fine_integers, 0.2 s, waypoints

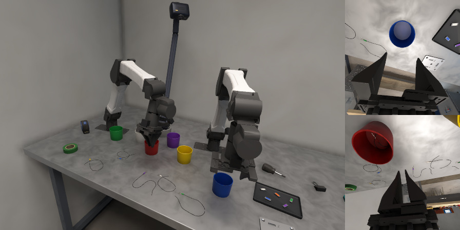R 268 35 84, 31 -11 -94, 29 96 -2, 13. L 393 357 114, 3 -1 -100, 0 100 -1, 75. Camera 919 284 507, -90 -23 -37, -27 96 6
26811,3472,8405,4010,27801,-975,1328,39284,35682,11449,33,31072,-82,7500

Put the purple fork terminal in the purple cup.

30569,4156,7134,4234,27343,-933,1330,39297,35665,11447,40,31074,-83,7500
